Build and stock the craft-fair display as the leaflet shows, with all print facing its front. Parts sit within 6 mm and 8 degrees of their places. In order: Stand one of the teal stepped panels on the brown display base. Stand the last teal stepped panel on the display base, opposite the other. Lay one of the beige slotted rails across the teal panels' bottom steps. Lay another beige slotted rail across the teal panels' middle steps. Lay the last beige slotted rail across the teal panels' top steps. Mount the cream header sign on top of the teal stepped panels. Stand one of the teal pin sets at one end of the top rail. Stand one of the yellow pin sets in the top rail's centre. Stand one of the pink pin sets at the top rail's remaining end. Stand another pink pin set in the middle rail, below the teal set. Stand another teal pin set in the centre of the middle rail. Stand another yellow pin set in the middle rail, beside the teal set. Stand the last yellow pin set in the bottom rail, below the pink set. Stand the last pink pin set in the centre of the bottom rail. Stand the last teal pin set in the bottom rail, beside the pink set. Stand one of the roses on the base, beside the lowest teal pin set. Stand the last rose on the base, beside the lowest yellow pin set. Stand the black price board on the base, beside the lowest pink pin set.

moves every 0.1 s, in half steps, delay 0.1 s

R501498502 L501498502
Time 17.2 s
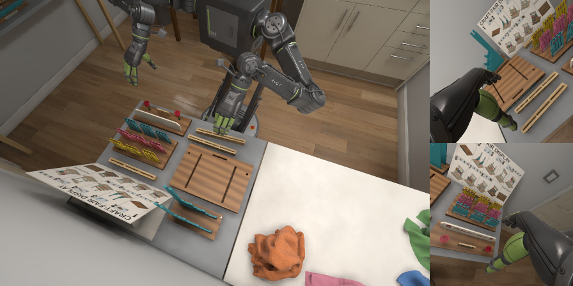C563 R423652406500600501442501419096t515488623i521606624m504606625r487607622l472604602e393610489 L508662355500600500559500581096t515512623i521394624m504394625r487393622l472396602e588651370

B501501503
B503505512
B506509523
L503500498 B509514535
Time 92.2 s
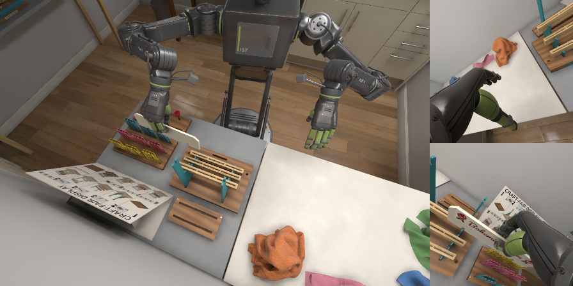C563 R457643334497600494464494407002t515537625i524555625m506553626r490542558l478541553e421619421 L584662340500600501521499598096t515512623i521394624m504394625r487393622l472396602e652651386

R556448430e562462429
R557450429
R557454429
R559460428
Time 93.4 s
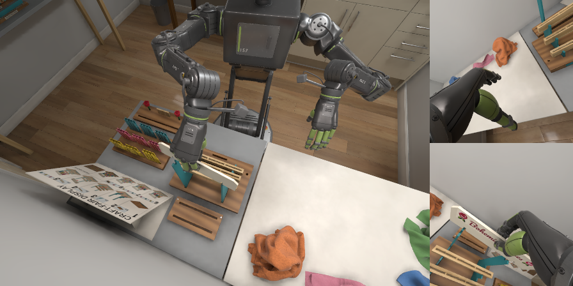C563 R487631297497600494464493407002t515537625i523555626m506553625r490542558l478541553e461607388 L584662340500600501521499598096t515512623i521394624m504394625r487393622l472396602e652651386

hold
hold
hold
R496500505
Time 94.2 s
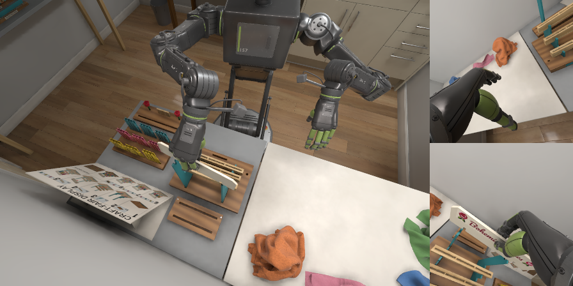C563 R486631297497600494464493407002t515536624i523555626m506552625r490542558l478541553e460608388 L584662340500600501521499598096t515512623i521394624m504394625r487393622l472396602e652651386

R499498503500494496500
R498498501499488491500
R497500502498488489500
R497498502497490492500e487502506
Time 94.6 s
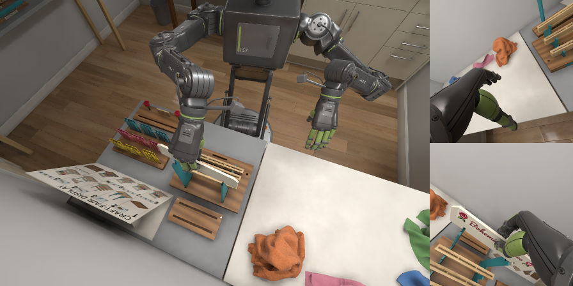C563 R487631297501600493469494405002t515536624i523555626m506552625r490542558l478541553e459608388 L584662340500600501521499598096t515512623i521394624m504394625r487393622l472396602e652651386

R498496504498494497500
hold
hold
hold
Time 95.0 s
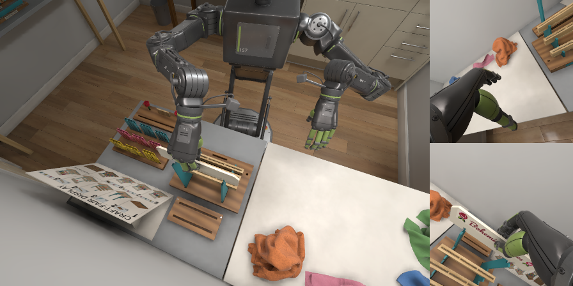C563 R486631297504600492472494404002t515536624i523555626m506552625r490542558l478541553e456609389 L584662340500600501521499598096t515512623i521394624m504394625r487393622l472396602e652651386

R497504502499498498500
R495508503498498497500
R495508503
R498510501
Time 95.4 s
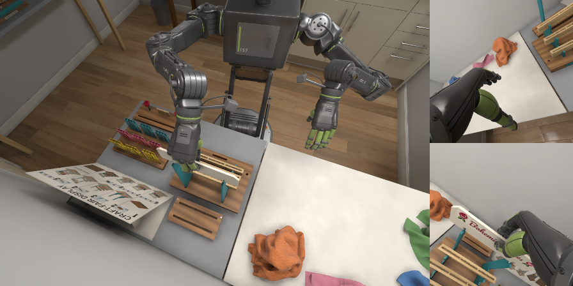C563 R486633297505599492473493404002t515536624i523555626m506552625r490542558l478541553e455610390 L584662340500600501521499598096t515512623i521394624m504394625r487393622l472396602e652651386

R499514503
R500518504
R498520504
R497522502
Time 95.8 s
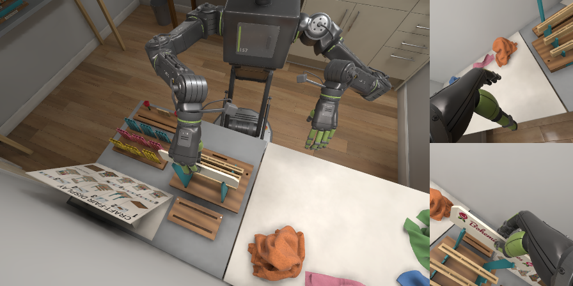C563 R486637297506599492473493404002t515536624i523555626m506552625r490542558l478541553e454612390 L584662340500600501521499598096t515512623i521394624m504394625r487393622l472396602e652651386

R498522504
R499520503
R499510503
R499502503
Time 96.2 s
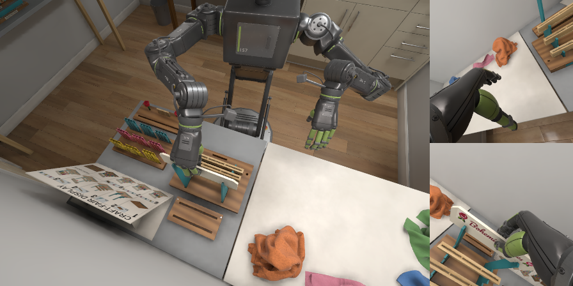C563 R486642297506599492473493404002t515536624i523555626m506552625r490542558l478541553e453615390 L584662340500600501521499598096t515512623i521394624m504394625r487393622l472396602e652651386

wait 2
Rt500504499i500499499m500498499
Rt500501500i500499500m500499500
R498498504t500498500i500502500m500502500
Rt500496500i500504500m500504500
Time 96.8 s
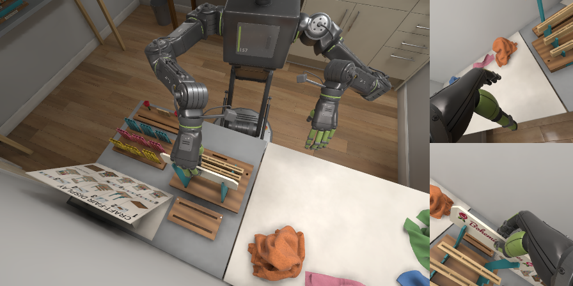C563 R486642297506599492473493404003t515536625i523555625m506553625r490542558l478541553e453615390 L584662340500600501521499598096t515512623i521394624m504394625r487393622l472396602e652651386

Rt500492500i500510500m500511500r500500502l500500501
Rt500494500i500508500m500510500r500500503l500500503
Rt500498500i500505500m500507500r500500504l501498505
Rm500502500r500501503
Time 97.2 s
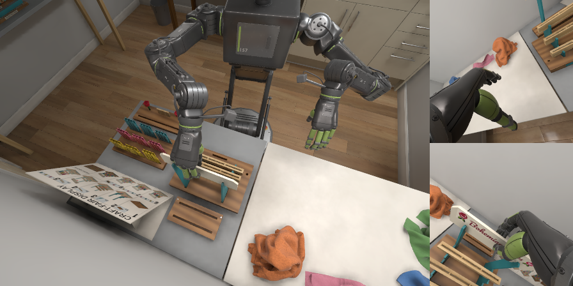C563 R486642297506599492473493404019t515529625i523563626m506563625r490542560l478541555e453615390 L584662340500600501521499598096t515512623i521394624m504394625r487393622l472396602e652651386

Rr500498504l500499502
Rr500498504l500500502
hold
hold
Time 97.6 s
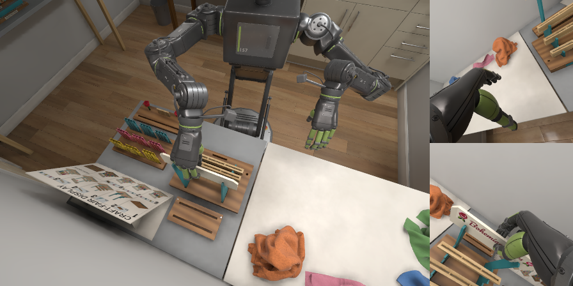C563 R486642297506599492473493404019t515530625i523564626m506564625r490540565l478540558e453615390 L584662340500600501521499598096t515512623i521394624m504394625r487393622l472396602e652651386

R499474503r500500501l501499501
R499450503500498500500
R499438506
R495440510499496503500
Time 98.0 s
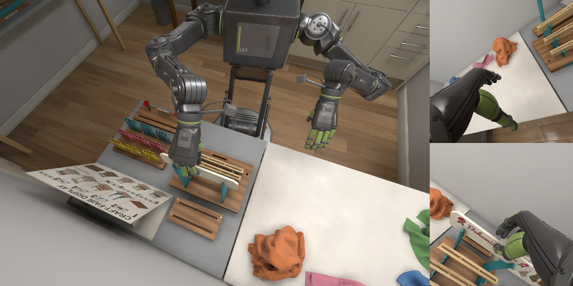C563 R486635297506599492474493404019t515530625i523564626m506564625r490540566l479539560e454613390 L584662340500600501521499598096t515512623i521394624m504394625r487393622l472396602e652651386

R484456527496486509500
R471476544494474513500e446494531
R454492559493470516500e424506547
R446506569492470517500e417518556
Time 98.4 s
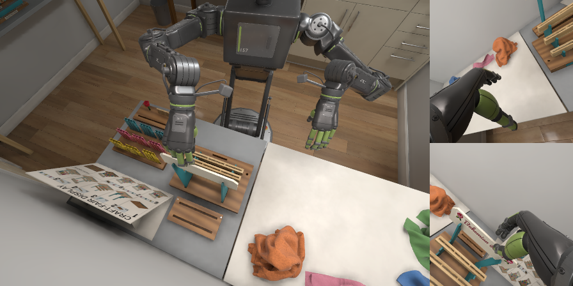C563 R483628302500599490485490402019t515530625i523564626m506564625r490540566l479539560e449609393 L585662340500600501521499598096t515512623i521394624m504394625r487393622l472396602e652651386

R444520573493468516500
R444526573494468518500
R444530570494470518500
R448536568494470518500
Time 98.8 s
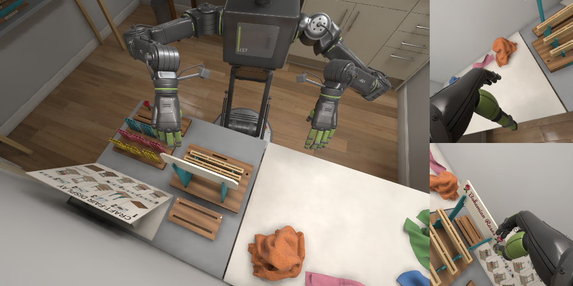C563 R470631317490598483510484402019t515530625i523564626m506564625r490540566l479539560e430614408 L584662340500600501521499598096t515512623i521394624m504394625r487393622l472396602e652651386

R450540567494468518500
R448544565494468518500
R452546563493470516500
R456548558492470517500
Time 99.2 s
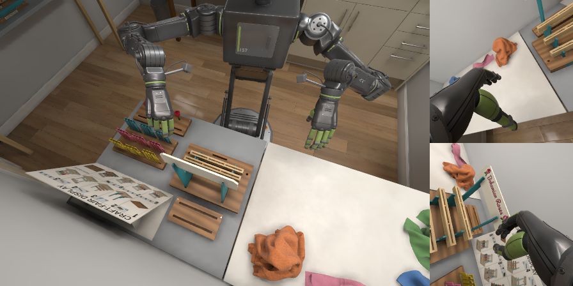C563 R457642333481595473538482409019t515530625i523564626m506564625r490540566l479539560e418622426 L584662340500600501521499598096t515512623i521394624m504394625r487393622l472396602e652651386

R459552556493468519500
R460556553494468518500
R462556549494470518500
R466558547493470519500
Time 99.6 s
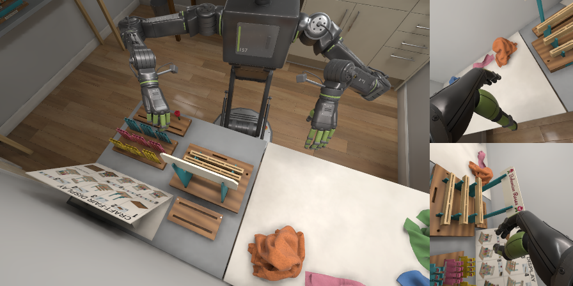C563 R449652343477591464559483421019t515530625i523564626m506564625r490540566l479539560e411627444 L584662340500600501521499598096t515512623i521394624m504394625r487393622l472396602e652652386

R471560544493468519500
R471560541494468518500
R474562537494470518500
R474564535493470519500
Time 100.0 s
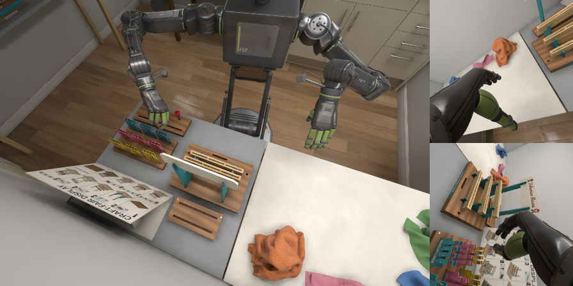C563 R441667353475584453579490440019t515530625i523564626m506564625r490540566l479539560e410629459 L584661340500600501521499598096t515512623i521394624m504394625r487393622l472396602e652652386

R480562532493470519500
R483560529494470518500
R486546523495476515500
R492530514496486509500
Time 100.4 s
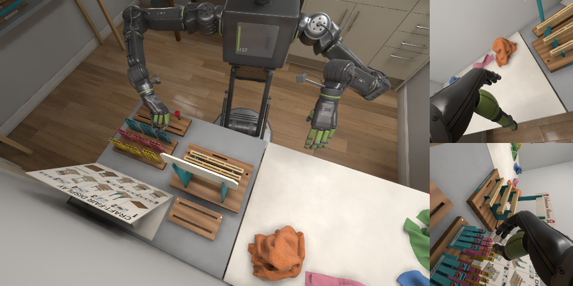C563 R437680359476579444590497457019t515530625i523564626m506564625r490540566l479539560e410629466 L584661340500600501521499598096t515512623i521394624m504394625r487393622l472396602e652652386

R497512507498492504500
hold
R502498503501500502500
R502498503
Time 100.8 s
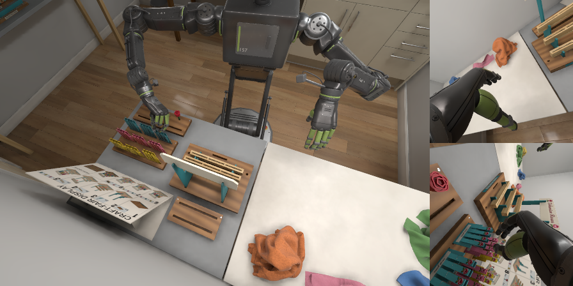C563 R435684360477577441593500464019t515530625i523564626m506564625r490540566l479539560e410629467 L584662340500600501521499598096t515512623i521394624m504394625r487393622l472396602e652652386

hold
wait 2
R503496501
hold
hold
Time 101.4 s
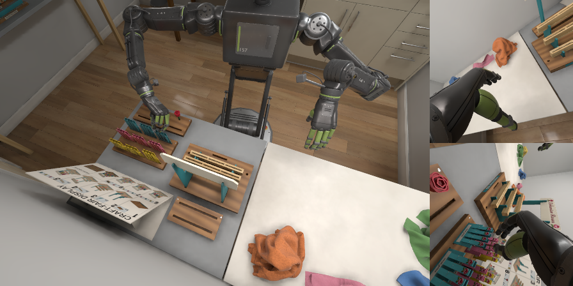C563 R436684360477577441593500464019t515530625i523564626m506564625r490540566l479539560e410629467 L584662340500600501521499598096t515512623i521394624m504394625r487393622l472396602e652652386

hold
Rt500499500i500502500m500499500
Rt500490502i500512503m500492494
Rt499476502i497527502m499481476
Rt500464499i496534499m500482461
Rt501467497i493530496m500488461
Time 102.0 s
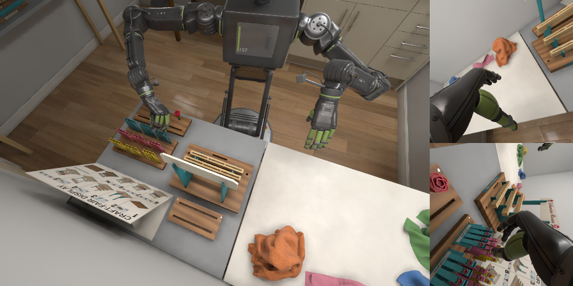C563 R436684360477577441593500464035t514515627i522582628m505549610r490540566l479539560e410629467 L584662340500600501521499598096t515512623i521394624m504394625r487393622l472396602e652652386

Rt501479496i494517496m501499474
Rm501500487
hold
hold
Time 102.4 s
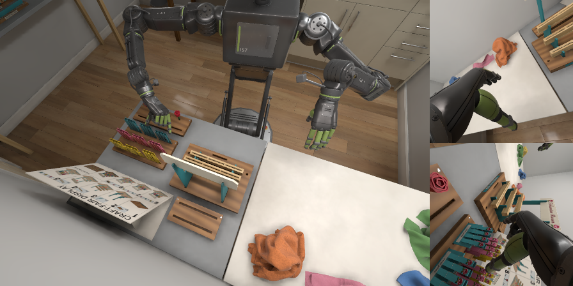C563 R436684360477577441593500464071t515489623i516605624m506544577r490540566l479539560e410629467 L584662340500600501521499598096t515512623i521394624m504394625r487393622l472396602e652652386

R503500501t500516501i500489501m500500499
R503504501t500517502i500489502
R501506502t500515501i500487501
R502506503t500503500i500496500m500500499
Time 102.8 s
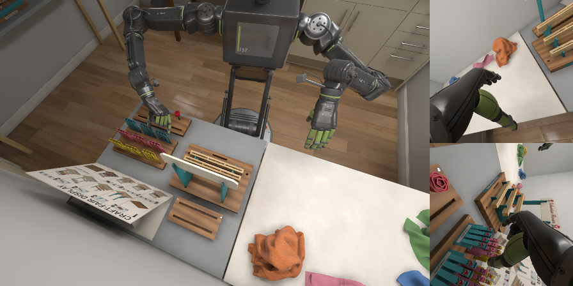C563 R436685360477577441593500464052t515502625i515595625m506543575r490540566l479539560e410629467 L584662340500600501521499598096t515512623i521394624m504394625r487393622l472396602e652652386

R502506503t500506500i500491500m500500498r500500498l500501498
R503506501t500502500i499500500m500501500r500500499l500501500
R503506501t500507500i500496500m500500499l500500499
R501508502497500499500t500499500i500499500m500500501r500500501l500500501
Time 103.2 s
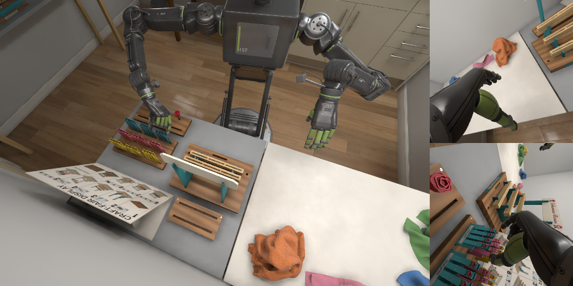C563 R436687360477577441593500464044t515507625i515589626m506544574r490540565l479540559e410629466 L584661340500600501521499598096t515512623i521394624m504394625r487393622l472396602e652652386

R501512502i500499500
R501520502
R503524501
R503524501
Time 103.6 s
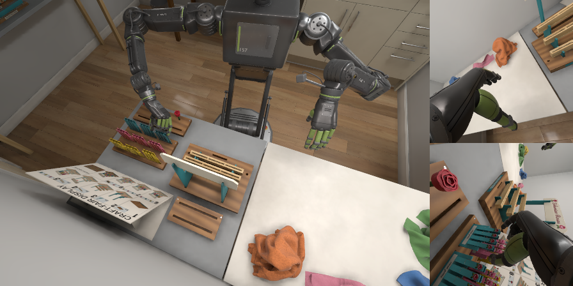C563 R436691360477577440593500464044t515507625i515588626m506543574r490540566l478539559e410630466 L584661340500600501521499598096t515512623i521394624m504394625r487393622l472396602e652652386

R501514502
hold
hold
Rt499504500i500496500
hold
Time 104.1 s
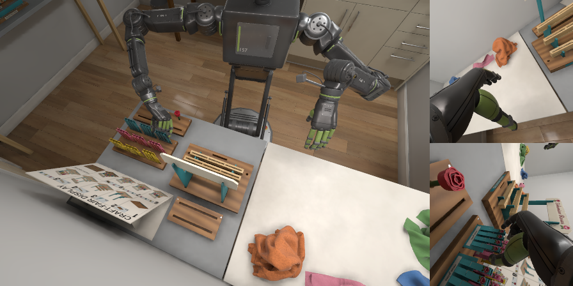C563 R436693360477577440593500464044t515506625i515588626m506543574r490540566l478539559e410631465 L584661340500600501521499598096t515512623i521394624m504394625r487393622l472396602e652652386

Rt500504500
Rt500503500i500496500
Rt500503500i500496500
Rt500503500i500496500
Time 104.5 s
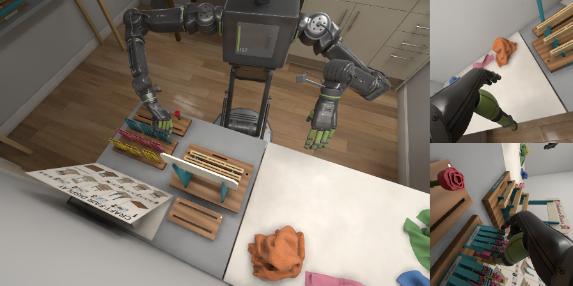C563 R436693360477577440593500464037t515511625i515583626m506543574r490540566l478539559e410631465 L584662340500600501521499598096t515512623i521394624m504394625r487393622l472396602e652652386

Rt500503500i500496500
Rt500503500i500495500
Rt500499500i500499500
Rt501505499i501495499m500500499r500500499
Rt501510499i501491499m500500497r500500497l500500497
Rt501514498i501488498l501500497
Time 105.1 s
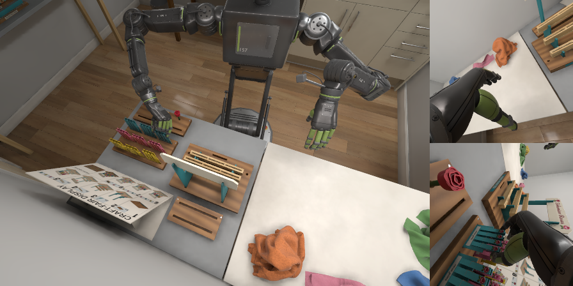C563 R436693360477577440593500464034t515512625i515579626m506544574r490540566l478539559e410631465 L584661340500600501521499598096t515512623i521394624m504394625r487393622l472396602e652652386

Rm500500497r500500497
Rt500514498i501486498m500500497r500500497l501501498
Rm500500497l501500498
Rm500500497r500500497l500500498
Rm500500497r500500497l500500498
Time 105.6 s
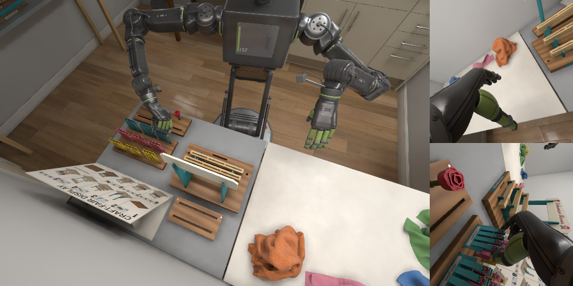C563 R436693360477577440593500464032t515514624i515579625m506544569r490540561l479540555e410631465 L584661340500600501521499598096t515512623i521394624m504394625r487393622l472396602e652652386

R501494502
R501480502m500500497r500501497l500501498
R504464500
R514452492
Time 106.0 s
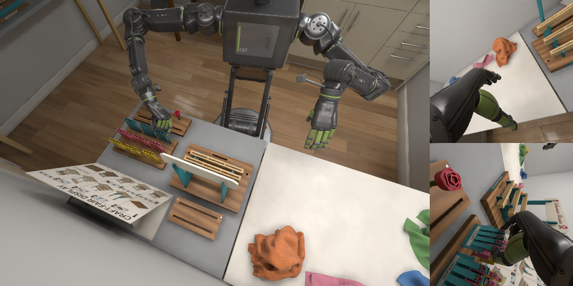C563 R436691360477577440593500464032t515514624i515579625m506544565r490540558l478541553e410630465 L584662340500600501521499598096t515512623i521394624m504394625r487393622l472396602e652652386

R526444481m500501498r500501499l500501498
R539436469e496498467
R547428459e498496454
R552428451r499501499
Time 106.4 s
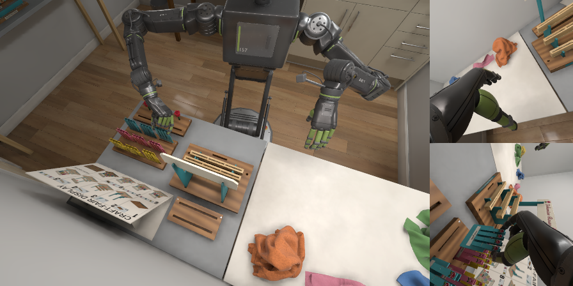C563 R442678354477577440593500464032t515514624i515579625m506545563r490541557l478542551e410630462 L584661340500600501521499598096t515512623i521394624m504394625r487393622l472396602e652652386

R550434448
R549436442
R551440438
R552446435
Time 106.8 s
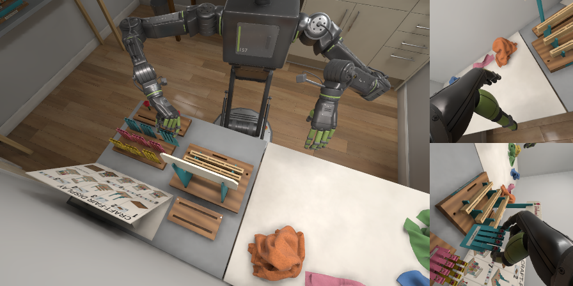C563 R453664342477577440593500464032t515514624i515579625m506545563r490542556l478542551e411629448 L584662340500600501521499598096t515512623i521394624m504394625r487393622l472396602e652652386

R551448431
R550454429
R550462429e534482415
R548476430e541484423
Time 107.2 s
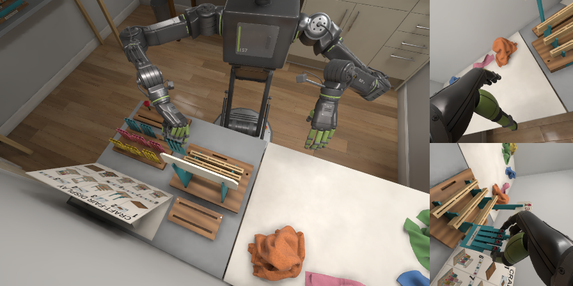C563 R464654326477577441593500464032t515514624i515579625m506545563r490542556l478542551e416628428 L584662340500600501521499598096t515512623i521394624m504394625r487393622l472396602e652652386

R545490437
R530508460
R510518486
R501516502
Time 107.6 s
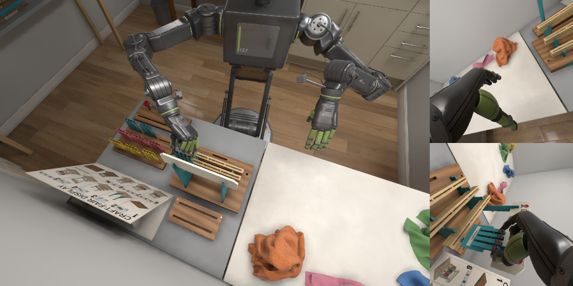C563 R472654314476577441593501464032t515514624i515579625m506545563r490542556l478542551e424626414 L584662340500600501521499598096t515512623i521394624m504394625r487393622l472396602e652651386

hold
hold
hold
R497506502
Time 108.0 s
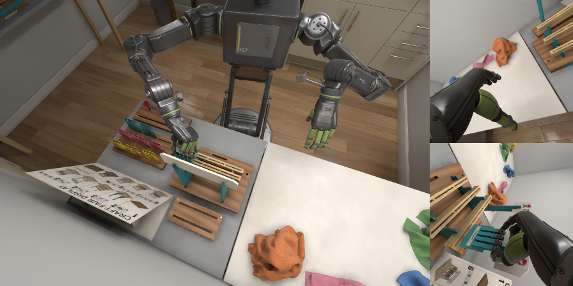C563 R472655314476577440593500464032t515514624i515579625m506545563r490542556l478542551e424627414 L584661340500600500521499598096t515512623i521394624m504394625r487393622l472396602e652651386

R494514501501502497500
R496516500
R498512501
R499512503
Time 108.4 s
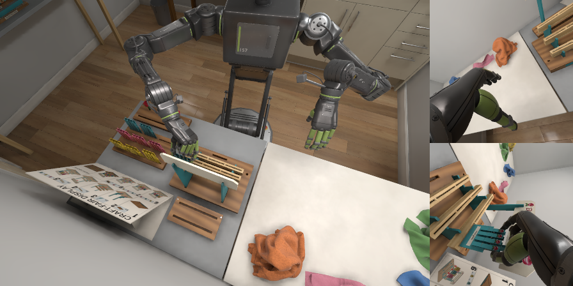C563 R471658314477577441593499463032t515514624i515579625m506545563r490542556l478542551e424628415 L584662340500600501521499598096t515512623i521394624m504394625r487393622l472396602e652651386

R502514503
R502510503
hold
hold
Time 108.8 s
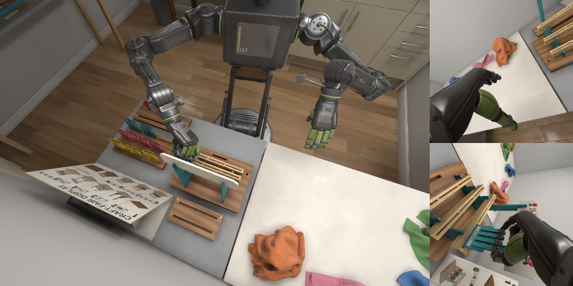C563 R472661314477577441593499463032t514514624i515579625m506545563r490542556l478542551e424629415 L584662340500600501521499598096t515512623i521394624m504394625r487393622l472396602e652651386

hold
R498498501
Rt501507500i501493500
Rt500499500i500499500
Rt500498500i500502500
Rt500496500i500504500
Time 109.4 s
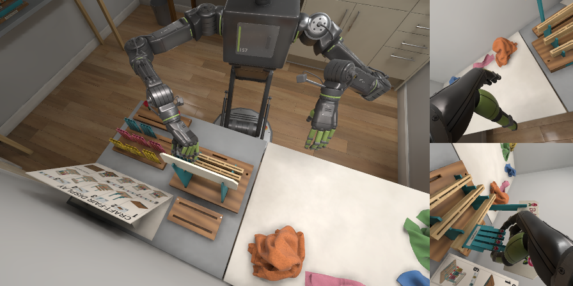C563 R471661314477577441593499463034t514513624i515580625m506545563r490542556l478542551e424630415 L584662340500600501521499598096t515512623i521394624m504394625r487393622l472396602e652651386

Rt500496500i500505500
Ri500503500
Ri500502500m500499505r500498503l500499501
Rt501499500m500500506r500498506l501498505
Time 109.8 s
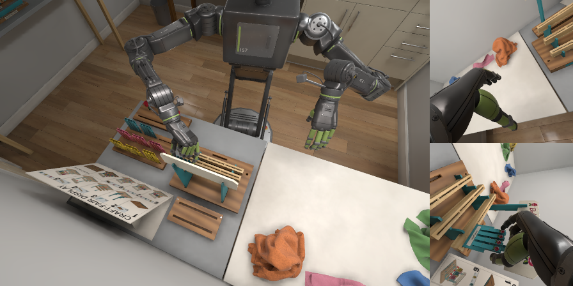C563 R471661314477577441593499463040t514509624i515584625m506545563r490542556l478542551e424630415 L584662340500600501521499598096t515512623i521394624m504394625r487393622l472396602e652651386

Rt501500500m500500506r500499505l500498504
Rm500500506r500500503l501499506
Rm500499505r500500502
Rr500500502l501500504
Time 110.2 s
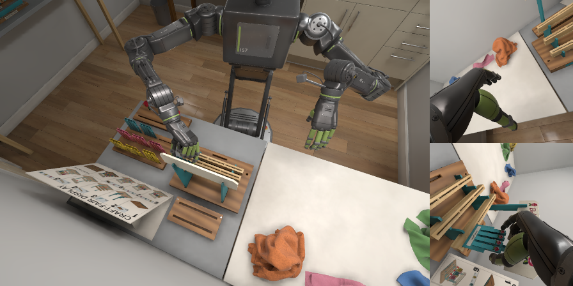C563 R471661314477577441593499463040t515509624i515585625m506544571r490540561l478539556e424630415 L584662340500600501521499598096t515512623i521394624m504394625r487393622l472396602e652651386

Rm500500502r500500502l500500502
R499484503r500500502
R499462503r500500502l500500501
R495444508r500500502
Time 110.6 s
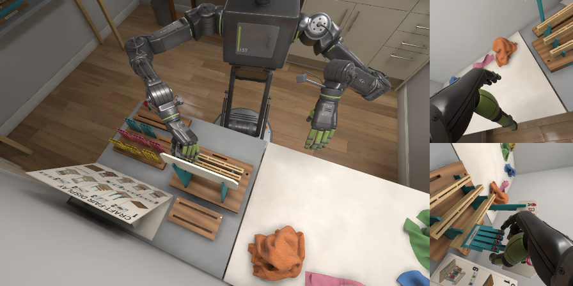C563 R471660314477577441593500463040t515509624i515585625m506544574r490540564l478539559e424629415 L584662340500600501521499598096t515512623i521394624m504394625r487393622l472396602e652651386

R484440517
R460454530498500501500t500497500i500503500e481480530
R430480543497498502500
R411508550
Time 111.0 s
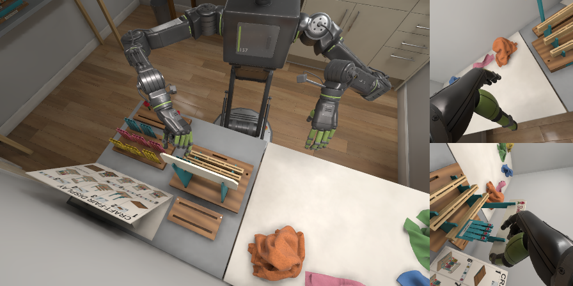C563 R465648318476576440593500463042t515508624i515586625m506544574r490540566l478539560e422625418 L584662340500600501521499598096t515512623i521394624m504394625r487393622l472396602e652651386

R409532547498500501500
R414548539497500502500
R422562534
R430572532498500501500
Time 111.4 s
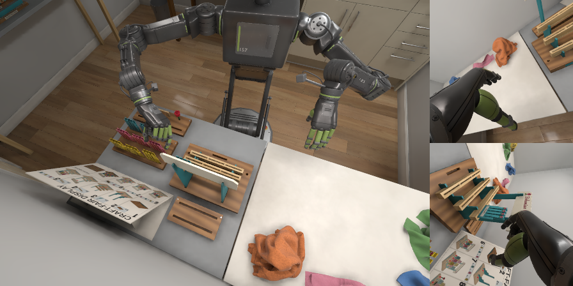C563 R445657327476575438593500464044t515506624i515587625m506544574r490540566l478539560e414629433 L584661340500600501521499598096t515512623i521394624m504394625r487393622l472396602e652651386

R438578529
R443584526498500501500e493516535
R449588524497500502500
R460578520
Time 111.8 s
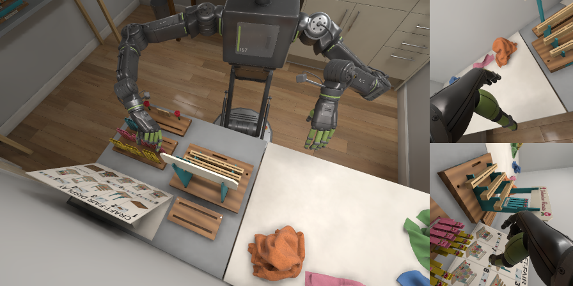C563 R432675333476574437593500464044t515506624i515587625m506544574r490540566l478539560e412633443 L584662340500600501521499598096t515512623i521394624m504394625r487393622l472396602e652651386

R473560514499500503500
R485536509
R496514505
hold
